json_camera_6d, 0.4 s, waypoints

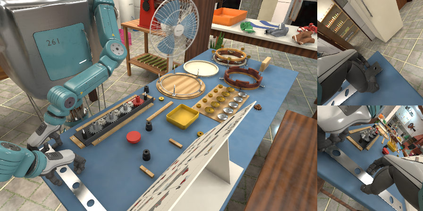R -284 221 605, -1 79 61, 66 -45 60, 43, tips 15 18 124, 24 76 126, 7 76 125. L -397 172 692, -1 79 61, 66 -45 60, 19, tips 17 -23 107, 17 -69 108, 6 -44 69. Base. Camera 560, 1 -80 -60
{"right": {"position": [-0.284, 0.221, 0.605], "rotation": [-0.749, -0.411, 0.519, 0.662, -0.449, 0.600], "gripper": 0.043, "thumb": [0.015, 0.018, 0.124], "index": [0.024, 0.076, 0.126], "middle": [0.007, 0.076, 0.125]}, "left": {"position": [-0.397, 0.172, 0.692], "rotation": [-0.751, -0.408, 0.519, 0.661, -0.450, 0.601], "gripper": 0.019, "thumb": [0.017, -0.023, 0.107], "index": [0.017, -0.069, 0.108], "middle": [0.006, -0.044, 0.069]}, "base": [0.000, 0.000, 0.000]}

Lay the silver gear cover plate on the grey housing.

{"right": {"position": [-0.284, 0.222, 0.606], "rotation": [-0.749, -0.411, 0.520, 0.662, -0.449, 0.600], "gripper": 0.034, "thumb": [0.015, 0.022, 0.124], "index": [0.024, 0.071, 0.126], "middle": [0.007, 0.071, 0.125]}, "left": {"position": [-0.397, 0.164, 0.686], "rotation": [-0.751, -0.408, 0.519, 0.660, -0.450, 0.602], "gripper": 0.004, "thumb": [0.018, -0.031, 0.104], "index": [0.019, -0.059, 0.104], "middle": [0.006, -0.044, 0.066]}, "base": [0.000, 0.000, 0.000]}
